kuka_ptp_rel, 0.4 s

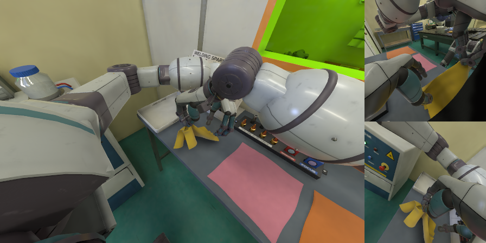R joints 113 8 -76 117 75 -70 17, 453 287 154, 1 0 -100, 0 100 0, 0, tips 22 55 150, 30 67 153, 6 66 154. L joints 103 56 -73 98 129 -96 -58, 575 241 79, -45 5 -89, 33 94 -11, 56, tips 21 -19 153, 30 -96 154, 6 -96 154. Torso joints 334. Base. Head 48 45. Camera 219 60 486, 47 53 -71, 74 -67 0

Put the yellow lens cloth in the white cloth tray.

R: PTP_REL {A1 -0.03, A2 0.04, A3 0.01, A4 -0.03, A5 0.03, A6 0.02, A7 -0.07}
L: PTP_REL {A1 -2.04, A2 0.41, A3 -0.32, A4 0.95, A5 -1.18, A6 0.94, A7 -0.80}
L: GRIP(56.5)
